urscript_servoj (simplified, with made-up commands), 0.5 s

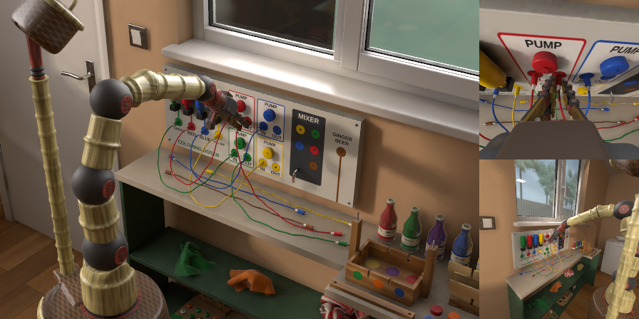R joints -24 -4 18 98 -12 24 7, 658 252 259, 67 20 -71, 40 -91 12, 12. Torso joints 13. Base. Camera -512 -1530 1346, 47 73 -50, 84 -54 0
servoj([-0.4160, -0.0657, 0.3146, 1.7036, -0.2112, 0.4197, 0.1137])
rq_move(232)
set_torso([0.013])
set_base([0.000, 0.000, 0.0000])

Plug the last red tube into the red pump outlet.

servoj([-0.4157, -0.0666, 0.3149, 1.7041, -0.2115, 0.4179, 0.1119])
rq_move(218)
set_base([0.000, 0.000, 0.0001])
